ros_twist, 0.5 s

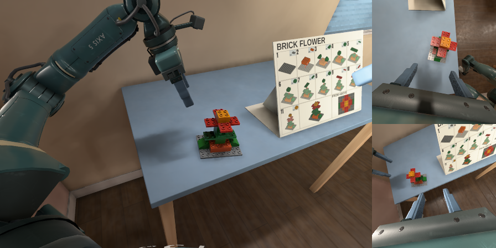R 427 -88 312, 45 38 -81, 64 -77 -1, 46. L 446 226 187, 21 -32 -92, -82 -57 1, 79. Base. Head 29 40. Camera 104 41 412, 67 36 -65, 48 -88 0

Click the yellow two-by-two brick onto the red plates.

right_twist: {linear: {x: 0.000, y: 0.000, z: 0.000}, angular: {x: 0.00, y: 0.00, z: 0.00}}
right_gripper: {position: 0.046}
left_twist: {linear: {x: -0.023, y: 0.062, z: 0.007}, angular: {x: 0.00, y: -0.01, z: 0.00}}
left_gripper: {position: 0.110}
cmd_vel: {linear: {x: 0.000, y: 0.000}, angular: {z: 0.000}}
head: {pan: 0.00, tilt: 0.00}
